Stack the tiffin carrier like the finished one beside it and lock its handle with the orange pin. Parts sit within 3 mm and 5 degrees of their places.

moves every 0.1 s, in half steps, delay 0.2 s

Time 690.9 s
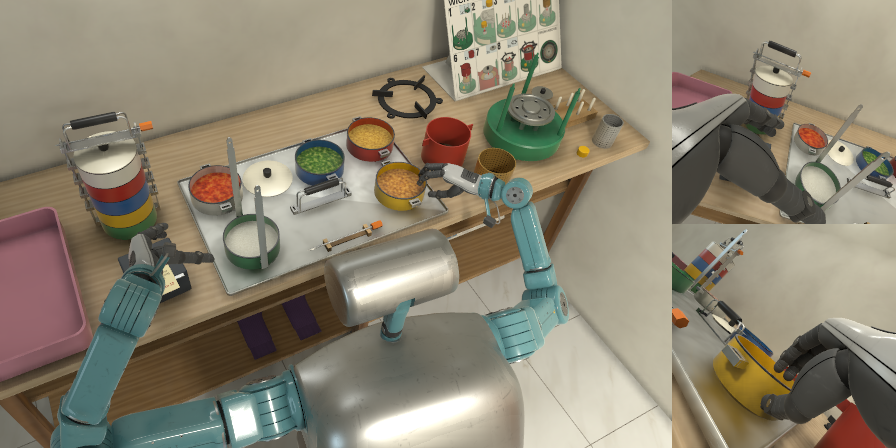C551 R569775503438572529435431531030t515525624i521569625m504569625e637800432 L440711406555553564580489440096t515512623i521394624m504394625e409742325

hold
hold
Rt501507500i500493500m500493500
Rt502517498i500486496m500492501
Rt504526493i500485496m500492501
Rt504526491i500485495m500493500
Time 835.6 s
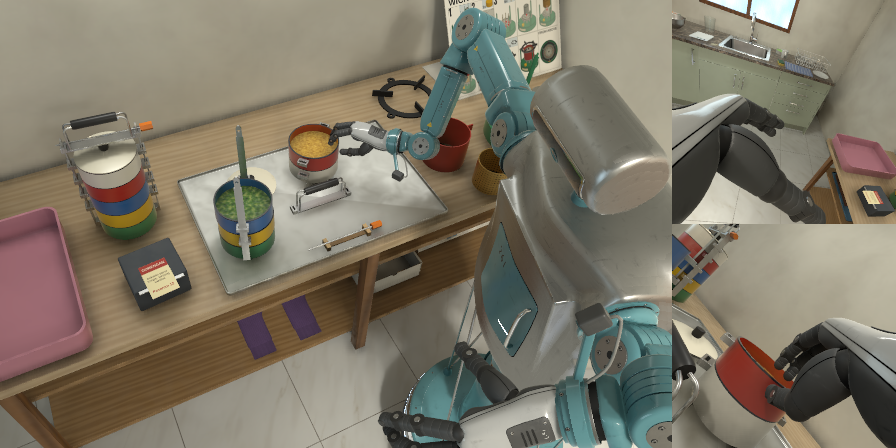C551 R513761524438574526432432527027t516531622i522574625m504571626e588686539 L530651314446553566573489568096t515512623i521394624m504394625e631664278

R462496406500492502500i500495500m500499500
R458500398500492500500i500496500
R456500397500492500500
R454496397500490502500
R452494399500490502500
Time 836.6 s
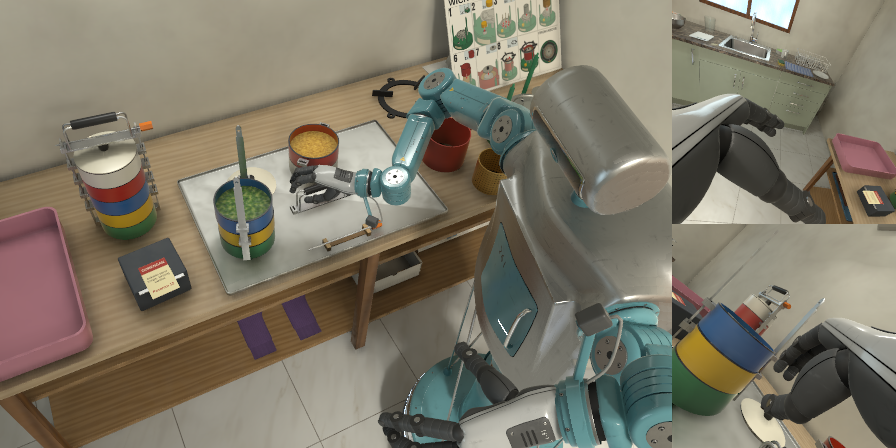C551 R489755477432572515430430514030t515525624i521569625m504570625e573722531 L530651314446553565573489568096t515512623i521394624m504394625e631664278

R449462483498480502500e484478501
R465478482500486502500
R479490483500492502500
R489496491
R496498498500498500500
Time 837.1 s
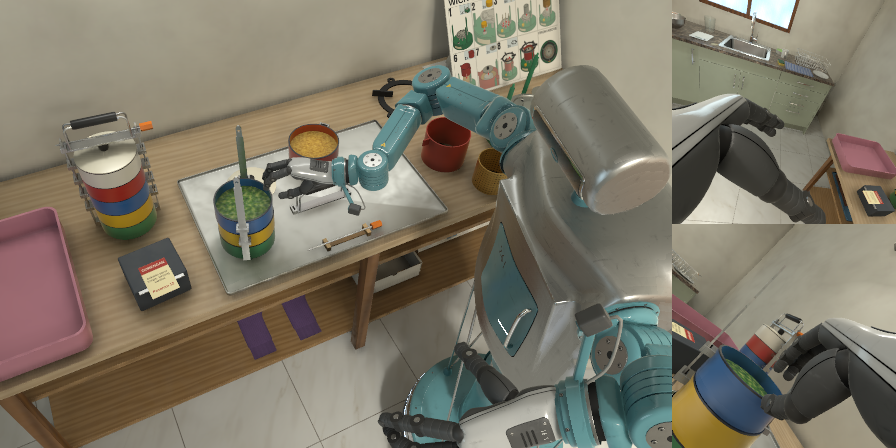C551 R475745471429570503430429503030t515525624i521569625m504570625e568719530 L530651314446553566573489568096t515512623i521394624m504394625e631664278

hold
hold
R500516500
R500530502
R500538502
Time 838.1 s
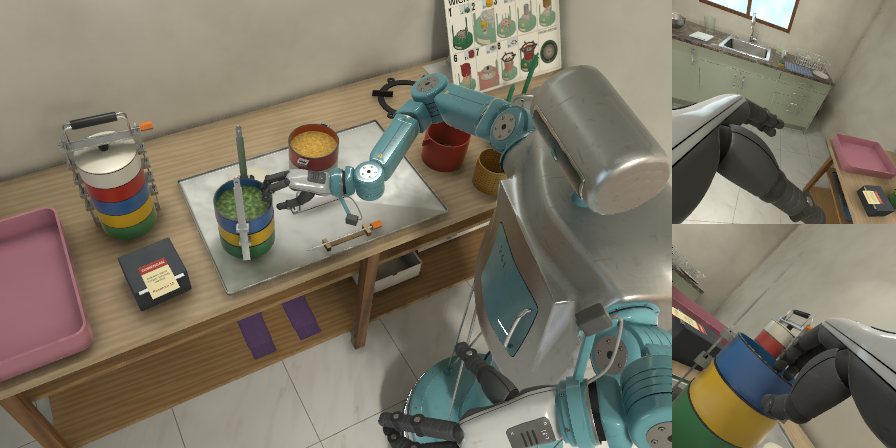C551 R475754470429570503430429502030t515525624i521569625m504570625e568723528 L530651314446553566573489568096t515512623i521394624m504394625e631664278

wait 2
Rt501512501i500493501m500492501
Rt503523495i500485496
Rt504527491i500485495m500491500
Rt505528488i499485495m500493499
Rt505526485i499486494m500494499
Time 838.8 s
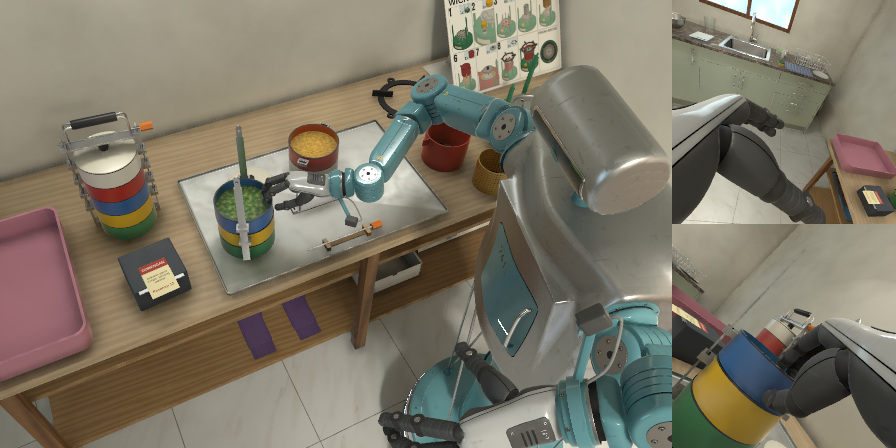C551 R474755470429570503430429502014t516534624i521563626m504564626e568724528 L530651314446553566573489568096t515512623i521394624m504394625e631664278

Rt504526483m500491497
Rt504525483m500490496
Rt503522485
Rt503520488i499487495
Rt503518489m500490496
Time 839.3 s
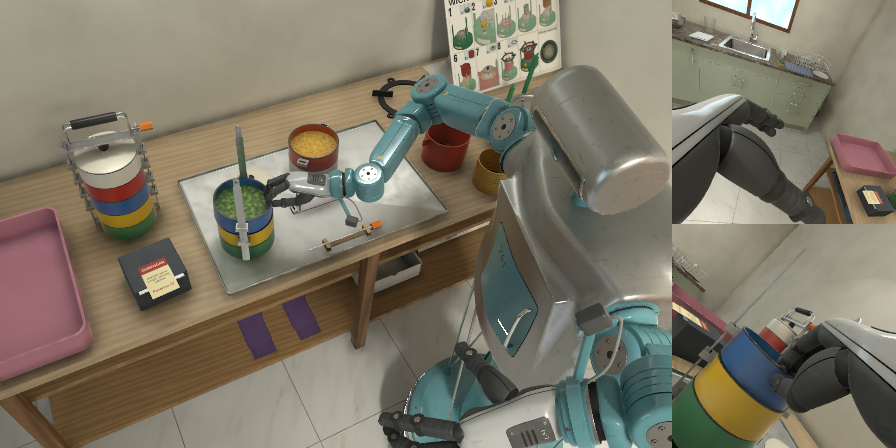C551 R475755470429571503429429502000t518548618i522560624m504562627e568724528 L530651314446553566573489568096t515512623i521394624m504394625e631664278

hold
hold
R500492498500500500500
R502486498500500496500
R502484498500502494500
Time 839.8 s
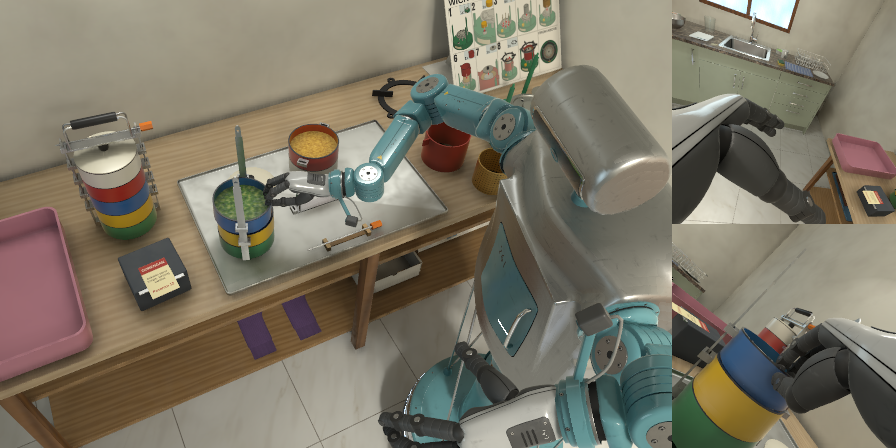C551 R475755470429571503429429502000t518549618i522560624m503562627e568724528 L530651314446553565573489568096t515512623i521394624m504394625e631664278

R502484500500502496500
R504486498500500496500
R504486500
R502490500
hold
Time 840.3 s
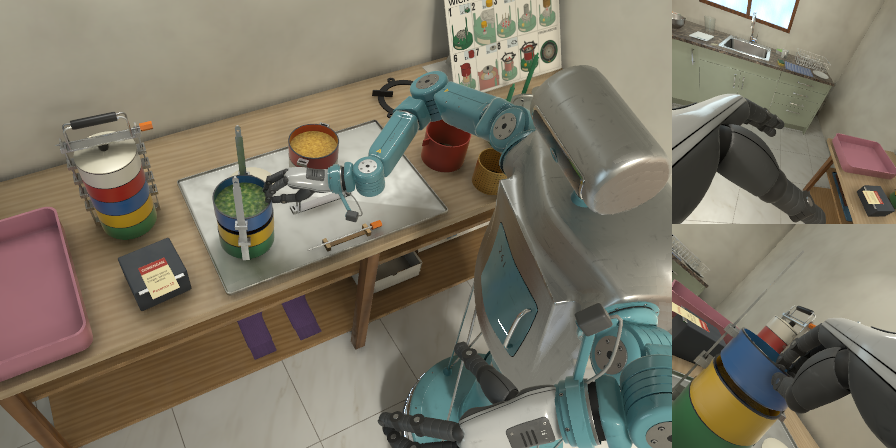C551 R475752470433574503426433503000t518549617i522560624m503562627e567722528 L530651314446553565573489568096t515512623i521394624m504394625e631664278

hold
R502504500498500504500
R502510500
R502514500
R500514502
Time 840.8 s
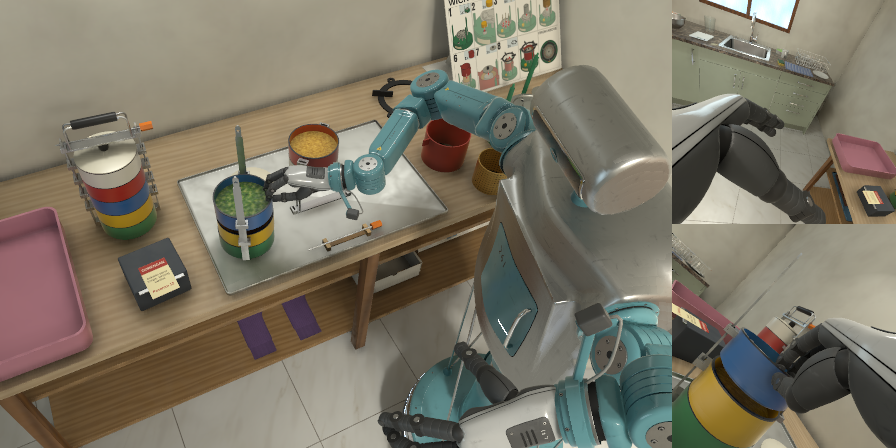C551 R475751470433574502426433503000t518549617i522560624m503562627e567721528 L530651314446553566573489568096t515512623i521394624m504394625e631664278

R500512500
R502510500
hold
hold
hold
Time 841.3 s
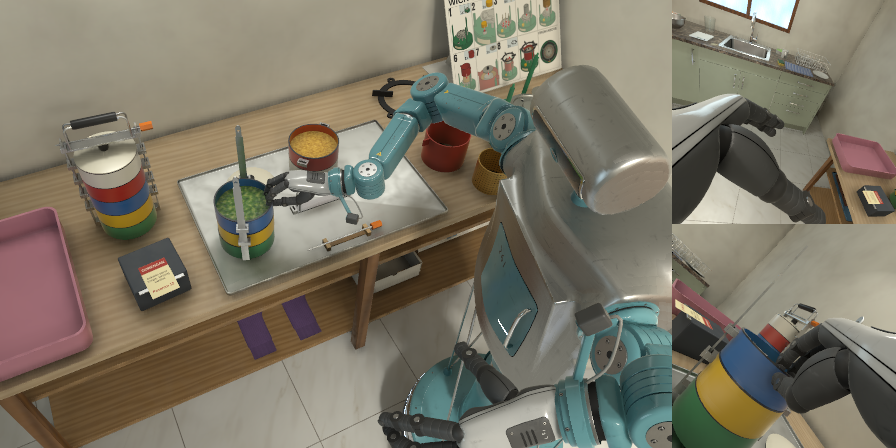C551 R475755470433574502426433503000t518549617i523560624m503562627e567723528 L530651314446553566573489568096t515512623i521394624m504394625e631664278

R500504500500500500500t502513492i499491497m500492497
Rt501505498i500497499m500497499
R500502500t500499500i500499500m500501500
Rt500498501i500501500
Rt500497501m500501500
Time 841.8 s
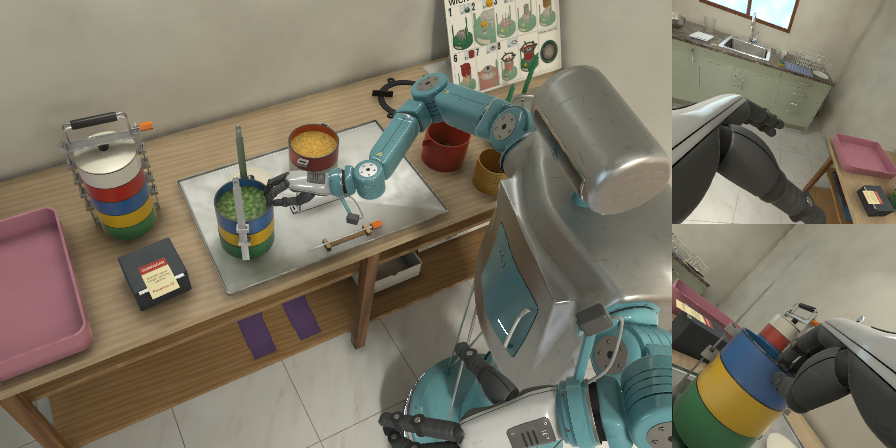C551 R476755470433574502426433503000t518550617i523562625m503563628e568723528 L530651314446553566573489568096t515512623i521394624m504394625e631664278

R500498500t500497500i500501499m500502499
R500480500t499488503i500506500m500507498
R500462502500502500500t497479506i499510501m501509498e496478508
R511460513500508502500t497481506i499509501m501505499
R524472531500516502500i499503500m501500499
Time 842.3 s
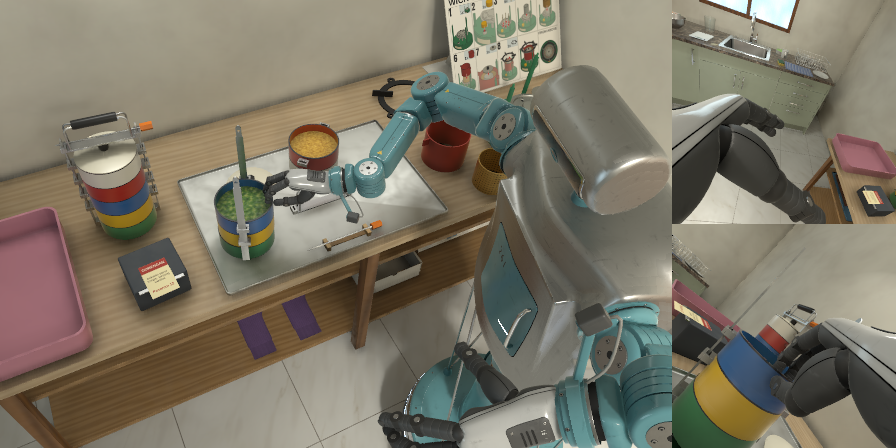C551 R476752470433574502426433503010t518542619i523566625m503568627e568722528 L530651314446553566573489568096t515512623i521394624m504394625e631664278

R537494546502524504500t499494502i499498500
R545514555502532504500i499497500
R545526555502536506500
R543530553502538506500
R546530561502538504500
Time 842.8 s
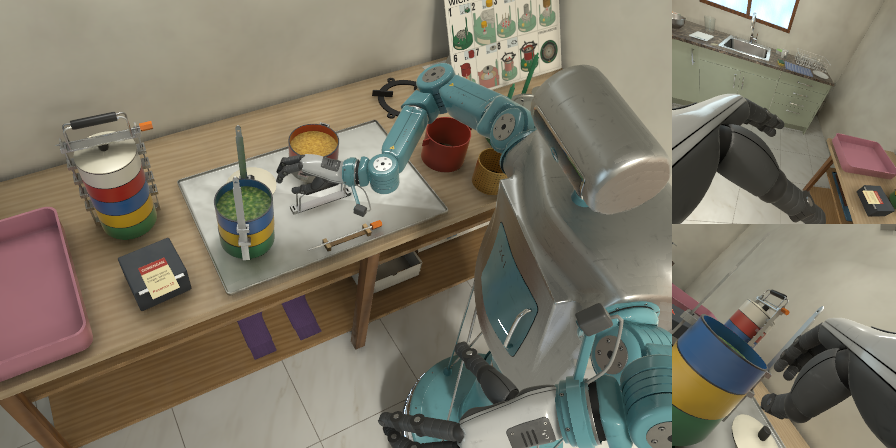C551 R484750481433572517430430517030t515525625i521570625m504570625e571719531 L530651314446553566573489568096t515512623i521394624m504394625e631664278

R551524573502534504500
R555516583502530504500
R555510587502524502500
R553506585502520502500
R549504581500516502500
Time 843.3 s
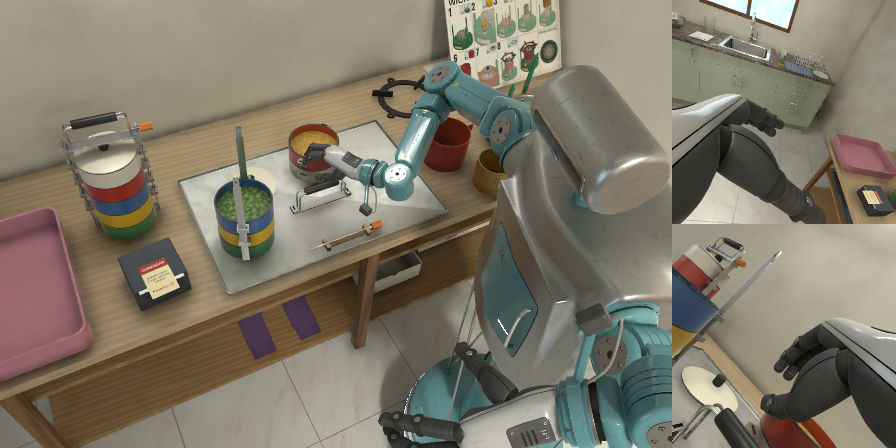C551 R498755501438569538442427536030t515525625i521570625m504570625e576718533 L530651314446553566573489568096t515512623i521394624m504394625e631664278

R542502570500512502500
R533500556500508500500
R524500539
R516500525502504500500
R507500512
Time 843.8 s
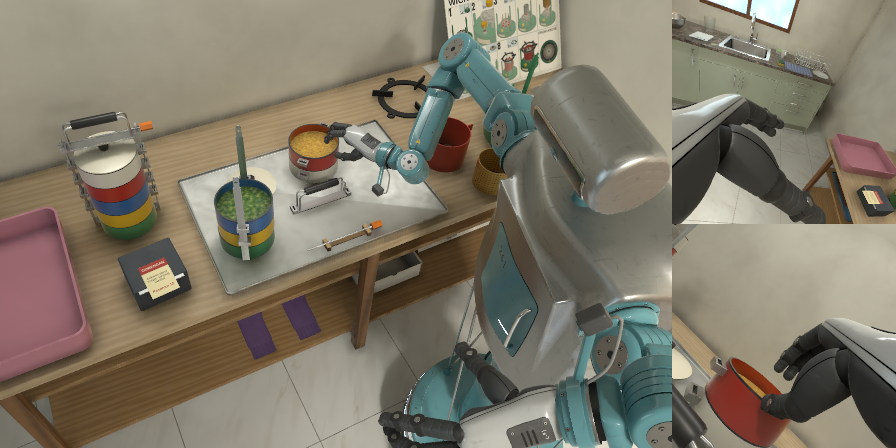C551 R510756520441567545447426542030t515525625i521570625m504570625e583703539 L530651314446553566573489568096t515512623i521394624m504394625e631664278

R502500504
hold
hold
R498514500498500498500
R496528500
R498538500
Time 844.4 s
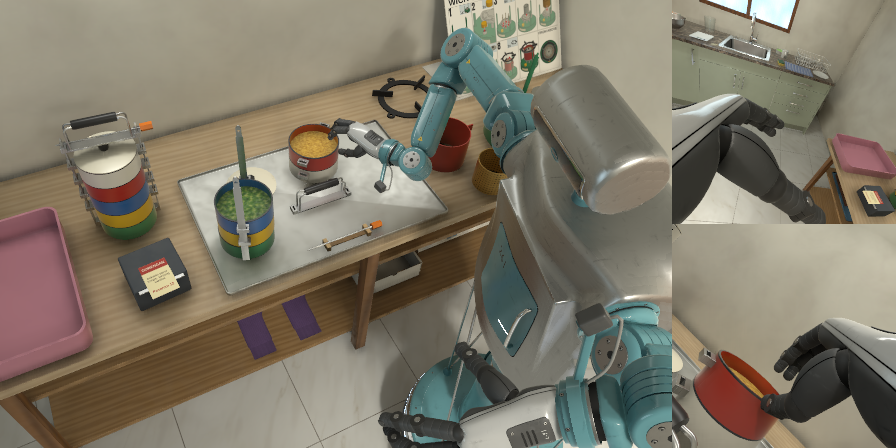C551 R511756522442567546448426542030t515525625i521570625m504570625e584700539 L530651314446553566573489568096t515512623i521394624m504394625e631664278

R500538500
R500530498
R500520498
R500510500
hold
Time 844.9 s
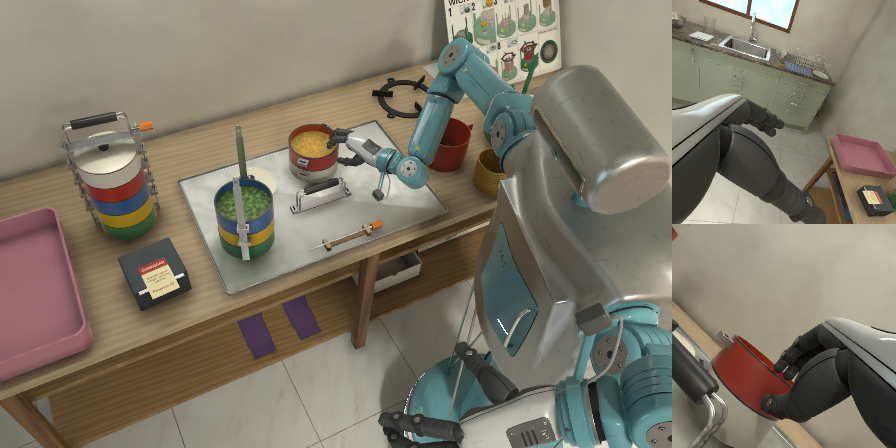C551 R511764522442568545447427543030t515525625i521570625m504570625e583706538 L530651314446553566573489568096t515512623i521394624m504394625e631664278

hold
Rt501509500i500493500m500492500
Rt503521496i501486497m499492501
Rt504528491i501485496m500492501
Rt505527489i500485495m500493500
Rt505526486i499486494m500493499
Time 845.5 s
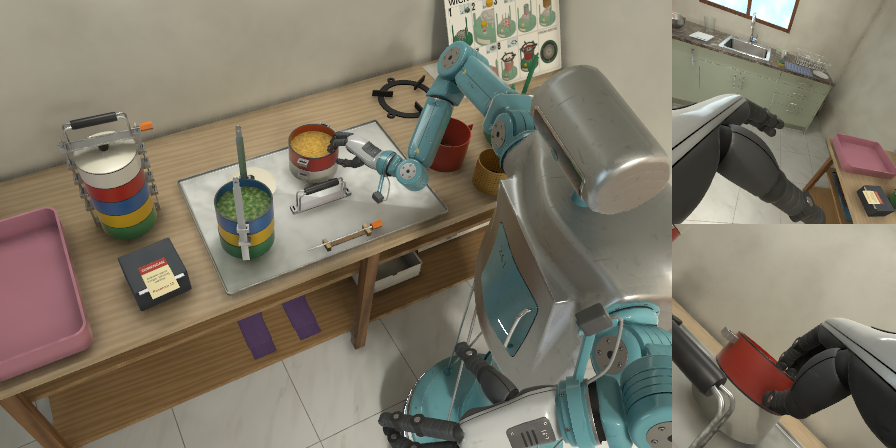C551 R511766522442568545447427543016t516533624i521563625m504564626e583707538 L530651314446553565573489568096t515512623i521394624m504394625e631664278

Rt505526484m500489497
Rt504526483
Rt503522485
Rt503519488
Rt503517489i498488495
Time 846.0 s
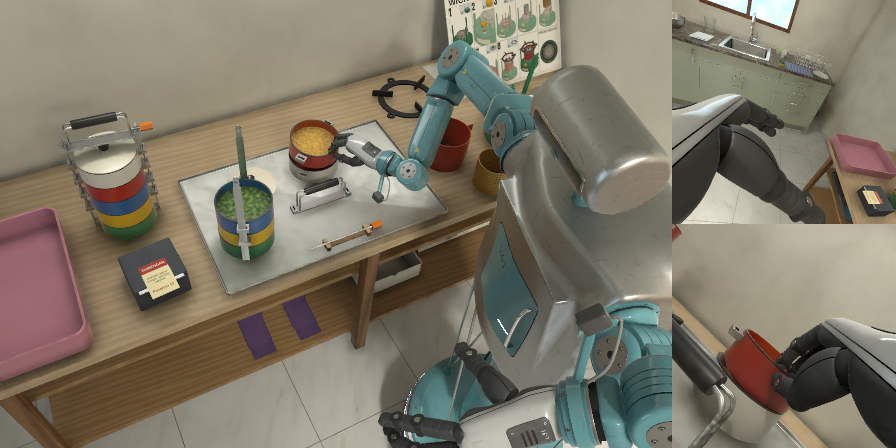C551 R511766522443569545447427543000t518550618i523560624m504560627e583707538 L530651314446553566573489568096t515512623i521394624m504394625e631664278

R500498500
hold
hold
hold
hold
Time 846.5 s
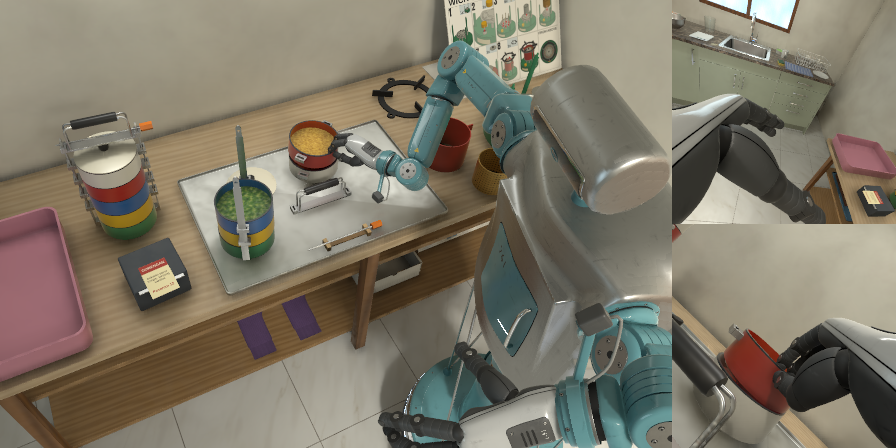C551 R511766522443568545447427543000t518552617i522561624m504561628e583707538 L530651314446553566573489568096t515512623i521394624m504394625e631664278

hold
hold
R496476498
R488454495
R463440484502498500500
R438434474502496500500
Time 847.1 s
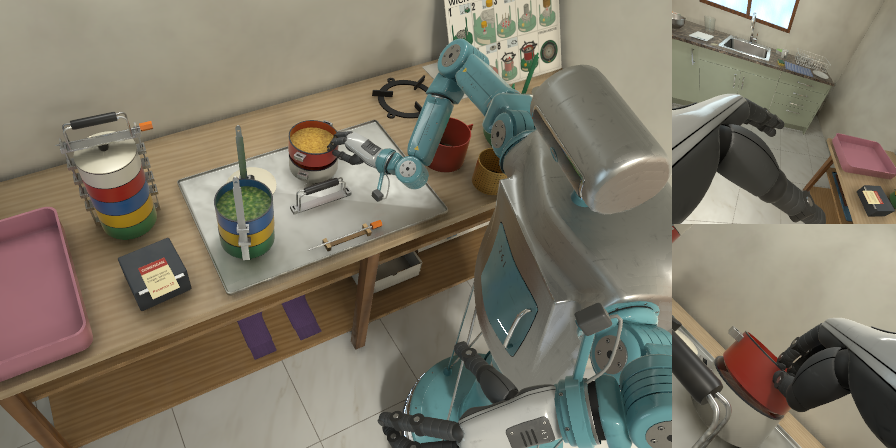C551 R510763522443568545447427543000t518552617i522562624m504560628e583706538 L530651314446553565573489568096t515512623i521394624m504394625e631664278

R422430469500494502500
R420430467500494502500
R420428467502494502500
R422424469502494500500e465520486
R424420471500492500500
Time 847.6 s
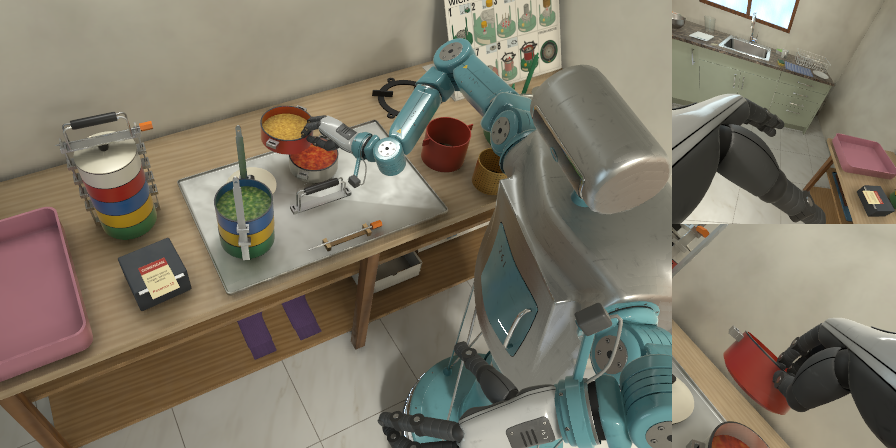C551 R492746515442569543444428541000t518552617i522562624m504560628e580706537 L530651314446553565573489568096t515512623i521394624m504394625e631664278

R428416470500490502500
R436414472502490502500
R442408473502488500500
R452402473500486500500
R464398470500484500500
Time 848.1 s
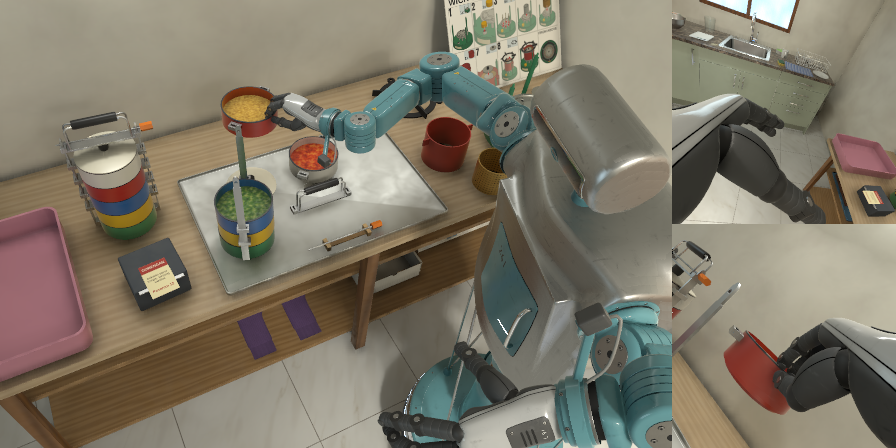C551 R473724507440570539440428536000t518552616i522562624m504560628e569711533 L530651314446553565573489568096t515512623i521394624m504394625e631664278

R483400459502480500500
R501406448502478500500e473478490
R520432429502476498500e477482491
R533460412502474498500e477492485
R536490404500476498500e475506480
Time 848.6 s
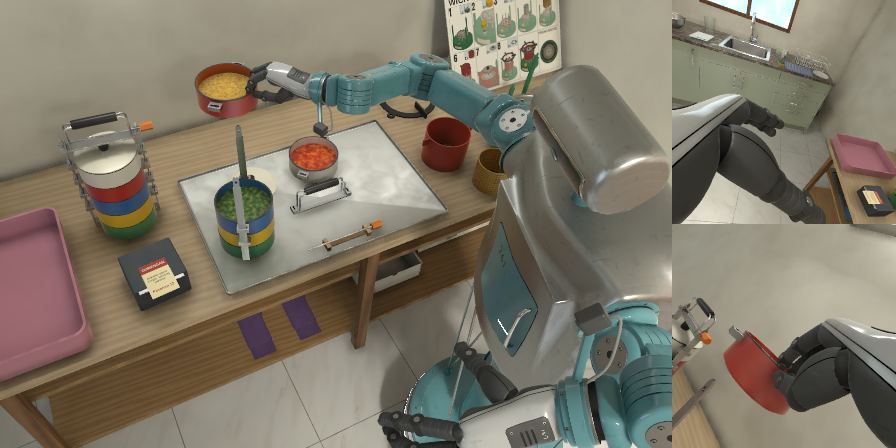C551 R467699496436571528433430525000t518552616i522562624m504560628e560708528 L530651314446553565573489568096t515512623i521394624m504394625e631664278

R532508408500480498500e470514474
R523520420500484498500e470518472
R516518435500488500500e477516477
R513512455500492500500
R510506471500494500500
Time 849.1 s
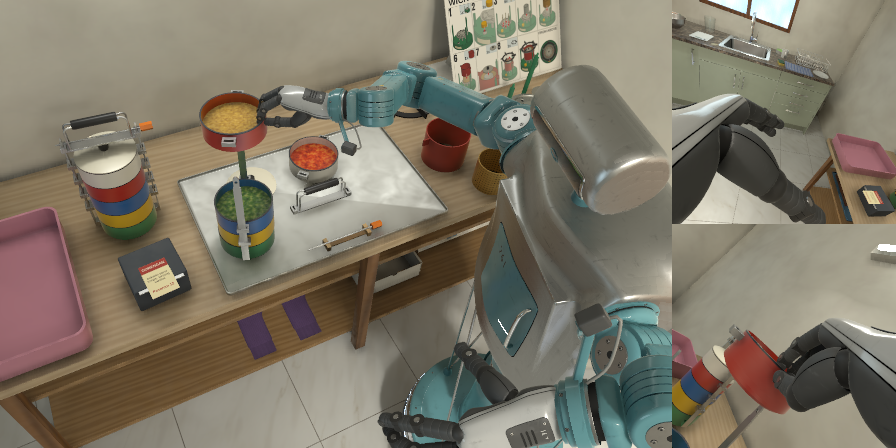C551 R474699472434574516427432512000t518552616i522562624m504560628e553710523 L530651314446553566573489568096t515512623i521394624m504394625e631664278

R505502486
hold
R500498500
hold
R500502500500500504500
R500518502500498508500
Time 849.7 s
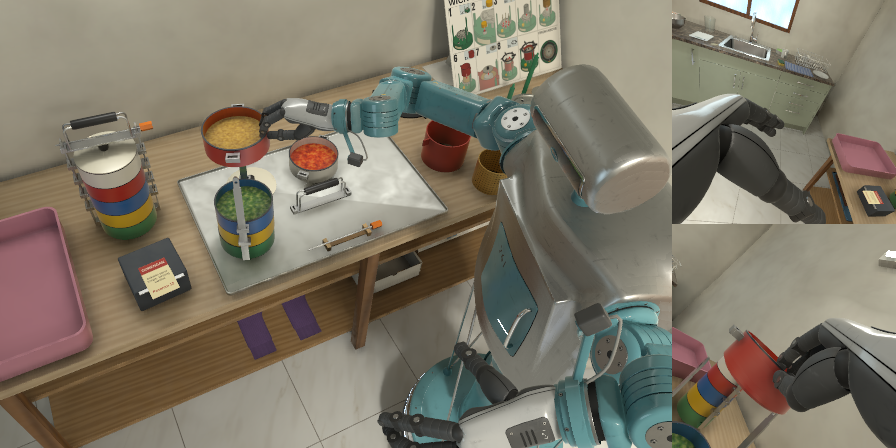C551 R476700466434574514426433509000t518552616i522562624m504560628e550712520 L530651314446553565573489568096t515512623i521394624m504394625e631664278

R500534504503496510500
R502546504502498508500
R502546502
R500540498
R500530498
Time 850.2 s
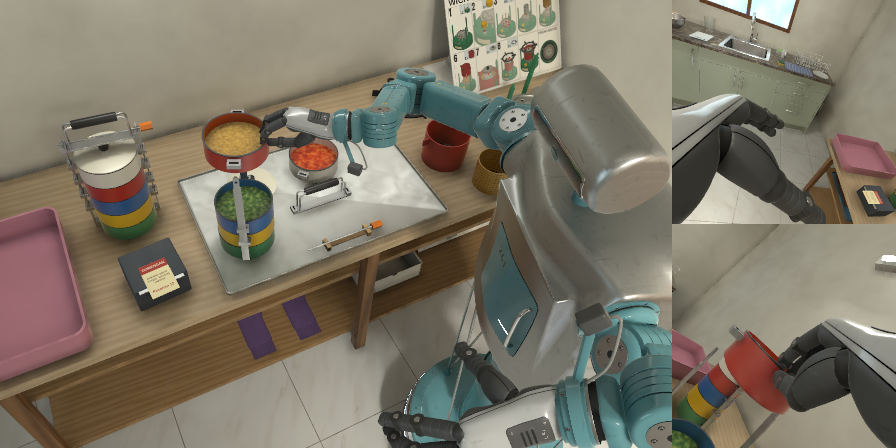C551 R476707467431571513430429507000t518552616i522562624m504560628e554714523 L530651314446553566573489568096t515512623i521394624m504394625e631664278

R502522500
R502516502
R500508500
hold
hold
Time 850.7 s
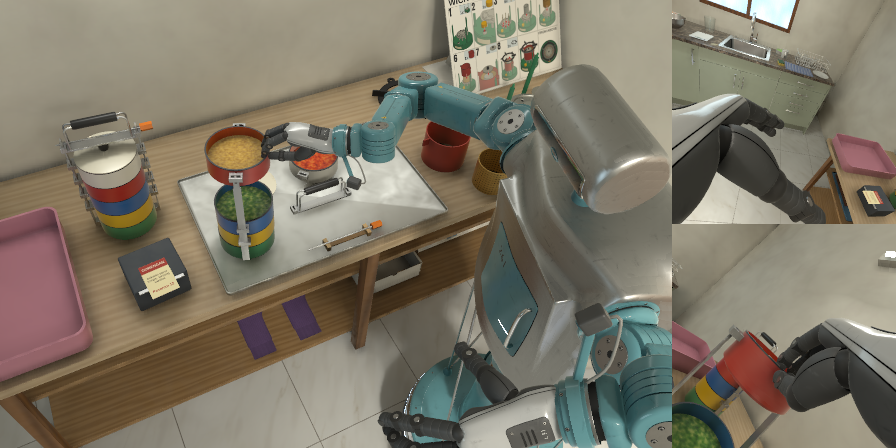C551 R476715467430571513430429507000t518552616i522562624m504560628e557718523 L530651314446553566573489568096t515512623i521394624m504394625e631664278

R502498500
R502502500
R502520500500498502500
R500542500
R500568502e518516505
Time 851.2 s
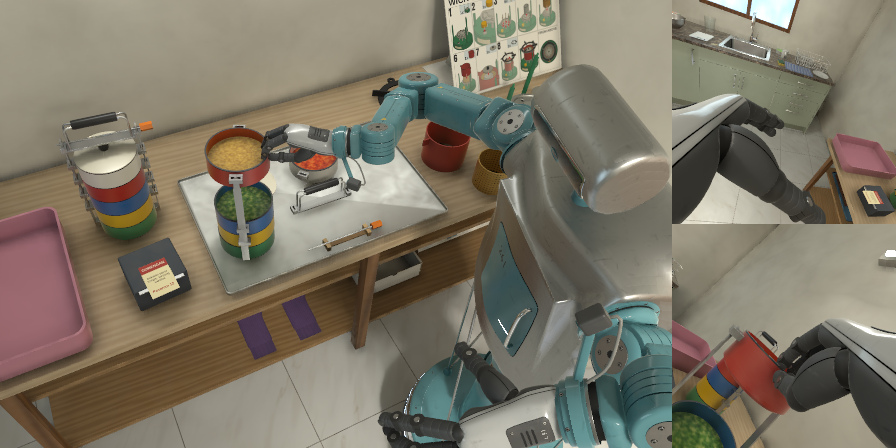C551 R476716467430571513430429507000t518552616i522562624m504560628e557718523 L530651314446553565573489568096t515512623i521394624m504394625e631664278

R502584500e518522503
R502582500
R502570498
R502552500500500502500
R502534500
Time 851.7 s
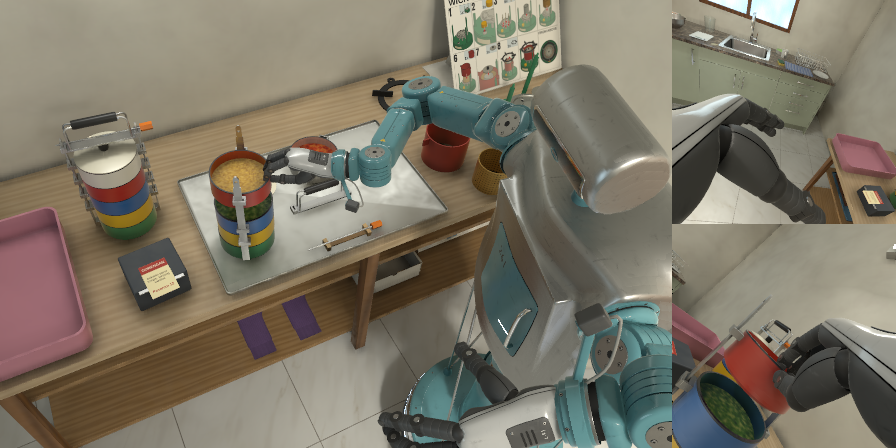C551 R476734467430570513430429507000t518552616i522562624m504560628e561723524 L530651314446553566573489568096t515512623i521394624m504394625e631664278

R500524500
R500518500
hold
R502506500
hold
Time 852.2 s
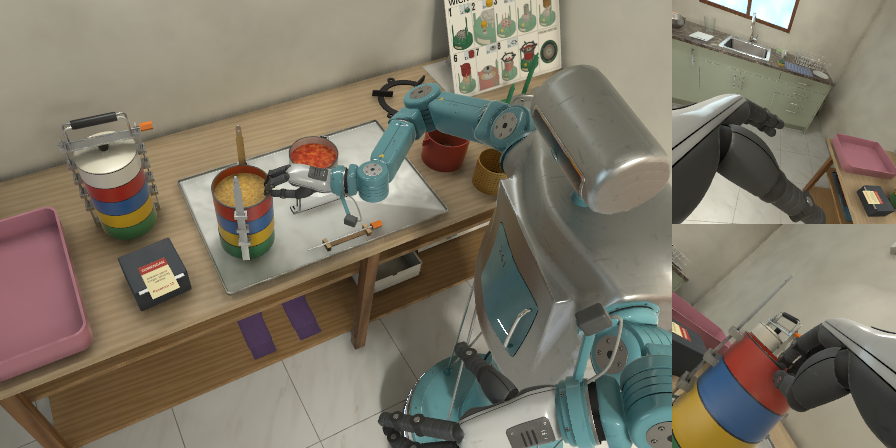C551 R476744467430570513430429507000t518552616i522563624m504561628e563727523 L530651314446553565573489568096t515512623i521394624m504394625e631664278

R500504500
Rt502511493i499489496m500493497
Rt501504498i500496499m500497499
Rt500499500i500501500m500501500
Rt500498500m500501500
Rt500497501i500501500m500502500
